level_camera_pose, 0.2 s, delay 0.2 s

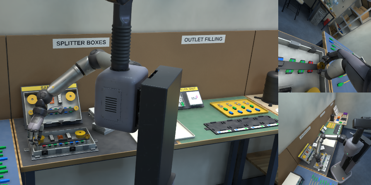R -398 807 1439, 0 100 0, -28 0 -96, 16, tips 11 24 104, 21 53 105, 4 52 105, -8 34 52. Base. Camera 857, 2 36 93, 100 -6 0
R400702610500600500472500404016t500500500i500500500m500500500r500500500 B500500500

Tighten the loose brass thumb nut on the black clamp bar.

R400702610500600500446500416000t506525490i497487495m500487494r500500498
